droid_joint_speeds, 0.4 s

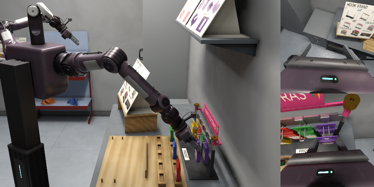R joints 35 110 -98 75 -2 1 138, 212 -854 149, 33 -56 -76, -86 -51 0, 57. L joints 143 58 -121 96 -53 31 97, 587 220 510, 48 -50 -72, -72 -69 0, 110. Torso joints 850. Base. Camera -929 -1208 827, 81 48 -33, 51 -86 0

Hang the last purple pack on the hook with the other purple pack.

[0.01, -0.13, 0.02, -0.21, -0.03, 0.09, 0.00, 0.51, 0.00, 0.00, 0.00, 0.00, 0.00, 0.00, 0.00, 0.00, 0.000, 0.000, 0.000, 0.000]
